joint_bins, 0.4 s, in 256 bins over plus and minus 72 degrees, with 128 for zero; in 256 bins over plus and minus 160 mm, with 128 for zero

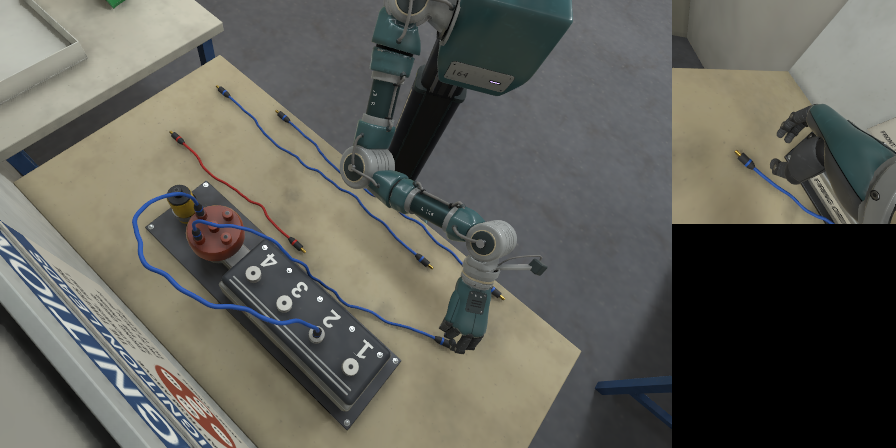R joints 40 1 -49 92 -2 -86 47, 593 102 125, 14 1 -99, 99 4 14, 33, tips 15 23 124, 24 71 125, 6 71 125, -10 41 66, -21 39 59. Torso joints 734. Base. Camera 808 -208 930, -43 1 -90, -22 97 12

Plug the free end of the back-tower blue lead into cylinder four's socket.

125 125 127 112 128 132 151 87 128 128 128 128 128 128 128 128 128 128 128 128 128 128 128 128 128 128 128
